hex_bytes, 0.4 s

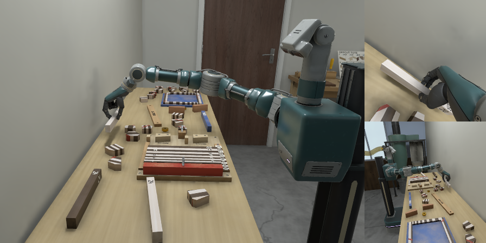R -287 409 1270, -1 100 0, -100 -1 -3, 15, tips 15 31 124, 24 62 125, 6 62 125, -10 40 61, -21 40 55. Base. Camera 1316, 1 32 95, 100 -3 0

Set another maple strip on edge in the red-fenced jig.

9F44D564A6F88443BAFF08008008008008008008008008008018067D87FA80C7E1800800800
